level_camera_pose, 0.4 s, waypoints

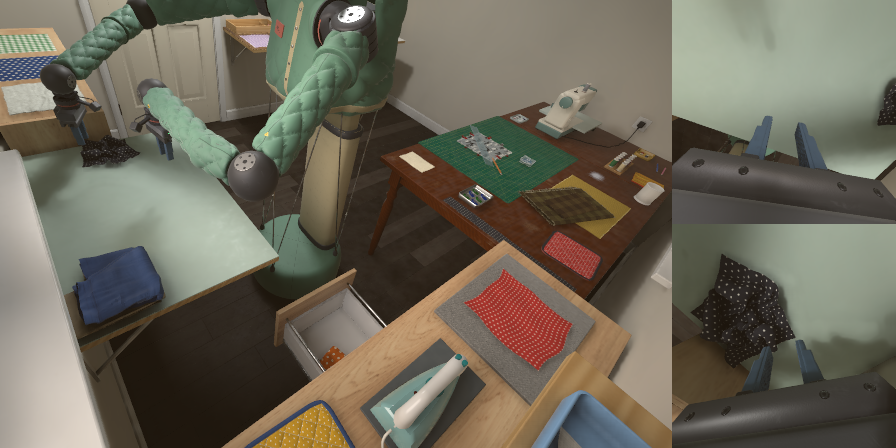R -786 748 1066, 0 100 0, 23 0 -97, 33. L -469 712 993, 0 100 0, -76 0 65, 33. Base. Camera 1663, 11 69 72, 99 -16 0
R303687517500600500523500403033 L383678498500600500424500565033 B500500500

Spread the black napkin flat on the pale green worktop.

R301688518500600500529500404034 L365680513500600500424500565033
